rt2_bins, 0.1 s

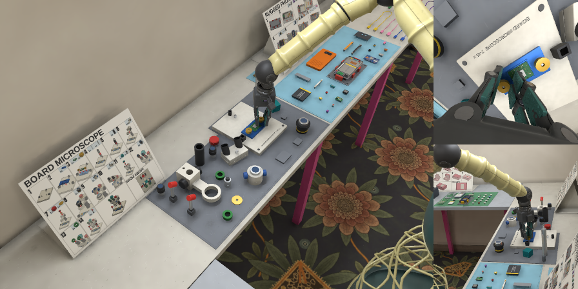R 739 -441 54, 0 1 -100, 98 21 0, 23. Camera 677 793 1204, 13 -67 -73, -98 -20 0

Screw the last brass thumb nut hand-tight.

0 128 128 128 128 128 127 223
